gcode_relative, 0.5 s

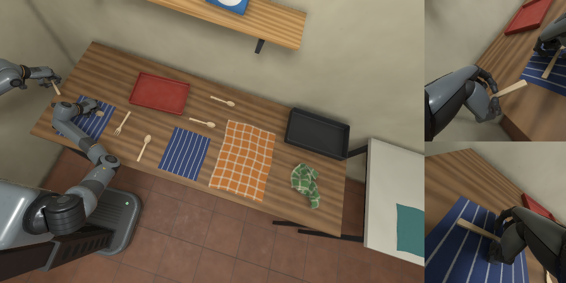R 580 84 2, 0 0 -100, 96 -26 0, 17, tips 17 23 107, 26 69 109, 6 43 72, -13 40 64. L 640 288 87, 0 -1 -100, -86 51 -1, 0, tips 17 -32 107, 25 -54 109, 6 -44 65, -13 -42 58. Base. Camera 168 -585 1146, 35 -2 -94, 24 -96 11

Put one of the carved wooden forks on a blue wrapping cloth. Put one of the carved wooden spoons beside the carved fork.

T1 G91 G1 X-0.8 Y0.4 Z14.3 A0.0 B0.0 C0.0 S15.9
T1 M100 (thumb) -0.8 0.9 0.0
T1 M100 (ring) 0.1 -0.2 1.0
T2 G91 G1 X0.0 Y0.0 Z0.0 A0.0 B0.0 C0.0 S0.0
